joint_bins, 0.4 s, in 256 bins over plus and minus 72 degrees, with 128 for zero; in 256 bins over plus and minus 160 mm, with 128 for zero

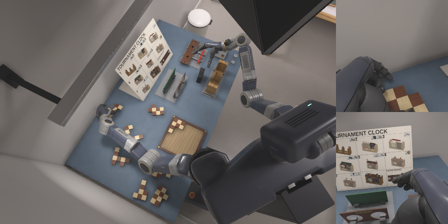R joints 6 50 2 66 45 -89 -1, 623 -100 254, -19 61 -77, 95 30 0, 96, tips 15 -12 123, 21 106 124, 4 106 125, -13 107 122, -28 104 102. L joints 50 48 -35 34 62 -39 -2, 641 491 40, 34 -45 -83, -80 -61 0, 41, tips 15 -8 124, 15 -85 126, 6 -43 74, -10 -40 66, -21 -39 60. Torso joints 640. Base. Camera 95 371 1208, 30 -16 -94, -41 -91 2

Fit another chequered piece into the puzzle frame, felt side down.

128 128 128 128 128 128 128 255 128 128 128 128 128 128 128 128 128 128 128 128 128 128 128 125 128 131 120 133 132 119 84 128 124 128 128 132 128 128 128 128 128 128 128 128 128 128 128 128 128 128
